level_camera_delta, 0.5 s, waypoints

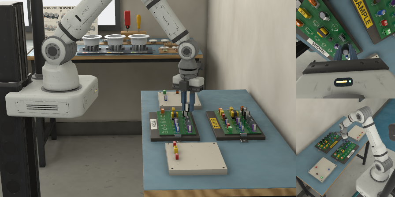R 147 585 1779, 0 100 -1, 85 -1 -52, 20. Base. Camera 680, 0 29 96, 100 1 0

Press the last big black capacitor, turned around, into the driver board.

R500521564501437501480
